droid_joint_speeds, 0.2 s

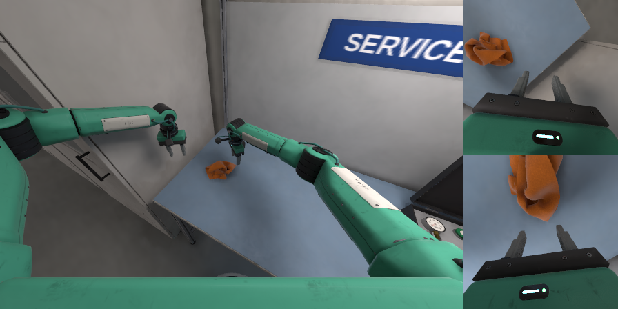R joints 69 5 -80 50 -111 83 -65, 725 -22 86, -1 -1 -100, 94 34 -1, 63. L joints 96 40 -113 86 -84 72 -130, 660 261 193, 0 0 -100, -11 99 0, 48. Torso joints 781. Base. Head 0 46. Camera 138 2 723, 69 0 -72, 0 -100 0

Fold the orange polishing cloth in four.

[-0.10, -0.42, -0.04, -0.78, -0.04, -0.28, -0.12, 0.43, 0.00, 0.00, 0.00, 0.00, 0.00, 0.00, 0.00, 0.56, 0.000, 0.000, 0.000, 0.00, 0.00, 0.00]
